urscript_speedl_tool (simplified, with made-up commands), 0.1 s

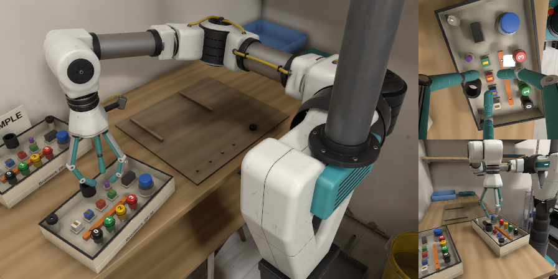R -246 598 583, -1 100 0, 24 0 -97, 33, tips 0 -23 199, 20 11 199, -20 12 199. Base. Camera 711, 0 64 77, 100 0 0

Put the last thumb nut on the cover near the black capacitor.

speedl(in_tool([0.224, -0.061, -0.005, -0.01, -0.01, -0.78]), a=5)
rq_move(208)
set_thumb([0.000, 0.000, 0.000])
set_index([0.000, 0.000, 0.000])
set_middle([0.000, 0.000, 0.000])
set_base([0.000, 0.000, 0.00])
